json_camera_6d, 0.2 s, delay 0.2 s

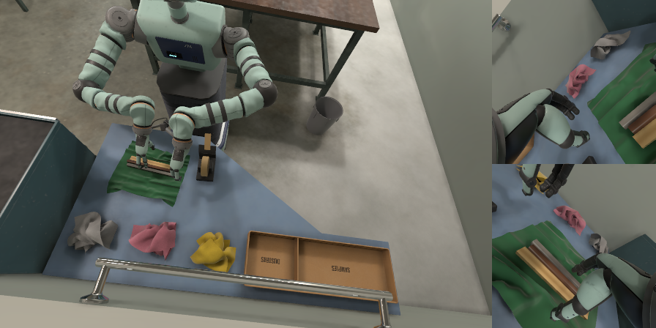R -389 -29 886, -12 42 90, -22 87 -44, 70, tips 13 -1 105, 17 80 107, 3 83 105. L -246 26 818, -12 46 88, 14 -87 48, 31, tips 12 -17 104, 18 -61 105, 3 -61 105. Base. Camera 875, 11 -43 -90
{"right": {"position": [-0.389, -0.029, 0.886], "rotation": [0.968, 0.251, 0.007, -0.223, 0.872, -0.436], "gripper": 0.070, "thumb": [0.013, -0.001, 0.105], "index": [0.017, 0.080, 0.107], "middle": [0.003, 0.083, 0.105]}, "left": {"position": [-0.246, 0.026, 0.818], "rotation": [-0.983, -0.180, -0.035, 0.141, -0.867, 0.478], "gripper": 0.031, "thumb": [0.012, -0.017, 0.104], "index": [0.018, -0.061, 0.105], "middle": [0.003, -0.061, 0.105]}, "base": [0.000, 0.000, 0.000]}

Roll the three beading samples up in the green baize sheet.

{"right": {"position": [-0.409, -0.050, 0.888], "rotation": [0.966, 0.260, 0.001, -0.234, 0.869, -0.436], "gripper": 0.061, "thumb": [0.013, 0.004, 0.105], "index": [0.017, 0.084, 0.105], "middle": [0.003, 0.074, 0.105]}, "left": {"position": [-0.262, -0.004, 0.841], "rotation": [-0.974, -0.225, -0.019, 0.192, -0.871, 0.451], "gripper": 0.032, "thumb": [0.012, -0.018, 0.104], "index": [0.018, -0.061, 0.105], "middle": [0.003, -0.061, 0.105]}, "base": [0.000, 0.000, 0.000]}
